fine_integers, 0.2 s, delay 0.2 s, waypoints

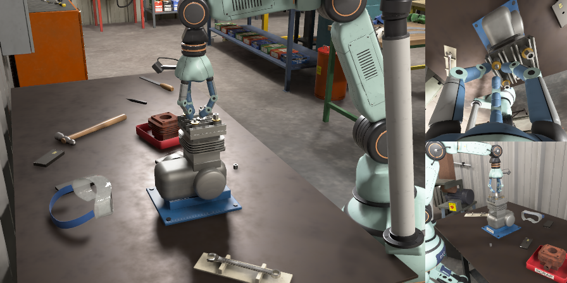R 416 185 277, 0 0 -100, -24 -97 0, 22, tips 0 -19 146, 16 10 146, -16 9 146. Base. Camera -22 1242 711, 32 -86 -41, -94 -34 0
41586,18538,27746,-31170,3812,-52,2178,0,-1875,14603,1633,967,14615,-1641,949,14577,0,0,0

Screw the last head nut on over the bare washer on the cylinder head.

40849,12567,30033,-31283,-2480,-74,2233,0,-1927,14684,1680,935,14695,-1705,967,14668,-32,36,8
